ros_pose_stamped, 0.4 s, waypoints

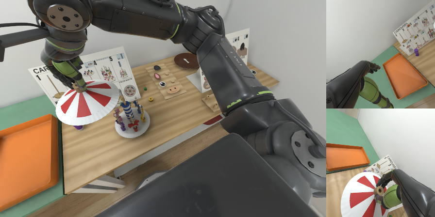R 418 60 348, 1 0 -100, 82 57 1, 19, tips 15 30 124, 24 63 125, 7 65 125, -10 43 55, -22 42 50. L 331 483 397, -1 0 -100, -100 0 1, 96, tips 15 12 123, 21 -106 124, 4 -106 125, -13 -107 122, -28 -104 102. Base. Head -29 54. Camera 85 -31 583, 51 -28 -81, -48 -88 0
right_pose: {position: {x: 0.4176, y: 0.0598, z: 0.3479}, orientation: {x: 0.463, y: 0.886, z: 0.003, w: 0.003}}
right_gripper: {position: 0.0186}
right_thumb: {thumb_x: 0.0152, thumb_y: 0.0304, thumb_z: 0.1239}
right_index: {index_x: 0.0242, index_y: 0.0630, index_z: 0.1250}
right_middle: {middle_x: 0.0065, middle_y: 0.0650, middle_z: 0.1250}
right_ring: {ring_x: -0.0104, ring_y: 0.0433, ring_z: 0.0554}
right_little: {little_x: -0.0220, little_y: 0.0418, little_z: 0.0505}
left_pose: {position: {x: 0.3306, y: 0.4829, z: 0.3971}, orientation: {x: 0.708, y: -0.706, z: -0.002, w: 0.003}}
left_gripper: {position: 0.0960}
left_thumb: {thumb_x: 0.0151, thumb_y: 0.0120, thumb_z: 0.1231}
left_index: {index_x: 0.0211, index_y: -0.1056, index_z: 0.1242}
left_middle: {middle_x: 0.0040, middle_y: -0.1062, middle_z: 0.1253}
left_ring: {ring_x: -0.0125, ring_y: -0.1069, ring_z: 0.1215}
left_little: {little_x: -0.0281, little_y: -0.1044, little_z: 0.1022}
base: {forward: 0.0000, left: 0.0000, turn_left: 0.000}
head: {pan: -0.498, tilt: 0.949}

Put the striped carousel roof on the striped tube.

right_pose: {position: {x: 0.4353, y: -0.0337, z: 0.3420}, orientation: {x: 0.463, y: 0.886, z: 0.001, w: 0.003}}
right_gripper: {position: 0.0038}
right_thumb: {thumb_x: 0.0166, thumb_y: 0.0491, thumb_z: 0.1181}
right_index: {index_x: 0.0226, index_y: 0.0540, index_z: 0.1223}
right_middle: {middle_x: 0.0060, middle_y: 0.0552, middle_z: 0.1213}
right_ring: {ring_x: -0.0107, ring_y: 0.0437, ring_z: 0.0552}
right_little: {little_x: -0.0214, little_y: 0.0414, little_z: 0.0513}
left_pose: {position: {x: 0.3305, y: 0.4827, z: 0.3968}, orientation: {x: 0.708, y: -0.706, z: -0.002, w: 0.004}}
base: {forward: -0.0001, left: -0.0001, turn_left: 0.000}
head: {pan: -0.497, tilt: 0.949}
